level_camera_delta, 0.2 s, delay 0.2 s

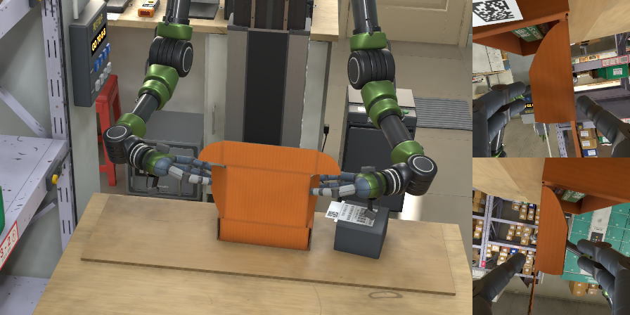R -35 946 1599, 97 22 -10, 4 27 96, 62, tips 0 -40 146, 12 39 147, -12 39 146. L 228 948 1569, -96 21 20, -25 -27 -93, 62, tips 0 40 145, 12 -39 147, -12 -39 146. Base. Camera 1116, 2 49 87, 100 -4 0

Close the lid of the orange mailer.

R483491489474495503495t500502500i500497500m500497500 L522490487475505504495t500498501i500503500m500503500 B500500500
